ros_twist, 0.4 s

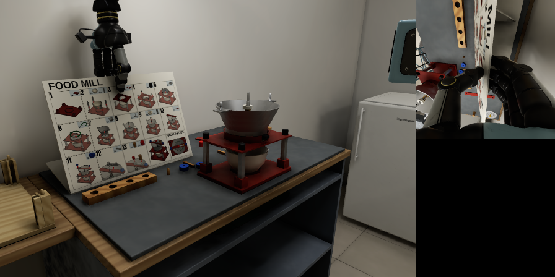R 881 34 273, -13 4 -99, 95 -28 -14, 0, tips 0 -15 174, 30 7 177, 0 7 177, -30 7 177. Base. Camera 175 722 393, 47 -83 -29, -87 -50 0

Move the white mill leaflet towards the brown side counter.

twist: {linear: {x: 0.048, y: -0.016, z: -0.023}, angular: {x: -0.01, y: -0.04, z: 0.00}}
gripper: {position: 0.000}
thumb: {thumb_x: 0.000, thumb_y: -0.008, thumb_z: 0.004}
index: {index_x: 0.000, index_y: 0.005, index_z: 0.004}
middle: {middle_x: 0.000, middle_y: 0.004, middle_z: 0.003}
ring: {ring_x: 0.000, ring_y: 0.004, ring_z: 0.004}
cmd_vel: {linear: {x: 0.000, y: 0.000}, angular: {z: 0.000}}
